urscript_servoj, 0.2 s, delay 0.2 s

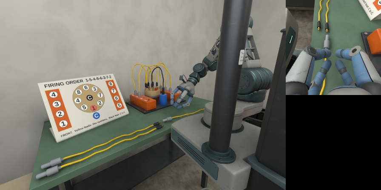R joints 87 -81 17 135 -49 26 52, 328 41 78, -4 69 -72, 81 -40 -42, 22, tips 0 -20 158, 21 0 157, 0 20 157, -20 0 157. Torso joints 578. Base. Camera -284 476 355, 90 -33 -27, -36 -93 -5
servoj([1.5240, -1.4135, 0.2947, 2.3519, -0.8623, 0.4625, 0.9086])
rq_move(220)
set_thumb([0.000, -0.020, 0.158])
set_index([0.021, 0.000, 0.157])
set_middle([0.000, 0.020, 0.157])
set_ring([-0.020, 0.000, 0.157])
set_torso([0.578])
set_base([0.000, 0.000, 0.0000])

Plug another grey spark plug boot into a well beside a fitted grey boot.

servoj([1.5564, -1.3577, 0.4303, 2.3794, -0.9274, 0.4504, 0.8399])
set_thumb([0.000, -0.021, 0.158])
set_index([0.020, 0.000, 0.157])
set_middle([0.000, 0.021, 0.157])
set_ring([-0.021, 0.000, 0.157])
set_base([0.000, 0.000, -0.0002])
